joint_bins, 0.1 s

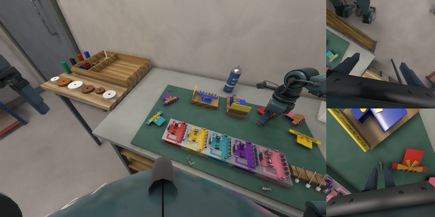R joints 101 70 -116 88 -86 75 -28, 456 -448 885, 0 0 -100, 71 -71 0, 17. L joints 3 113 18 123 121 -94 38, 310 342 1105, 0 0 -100, 0 100 0, 110. Torso joints 380. Base. Head 0 46. Camera 110 0 1309, 70 0 -72, 0 -100 0

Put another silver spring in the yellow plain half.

128 128 128 128 128 128 128 40 128 128 128 128 128 128 128 255 128 128 128 128 128 128
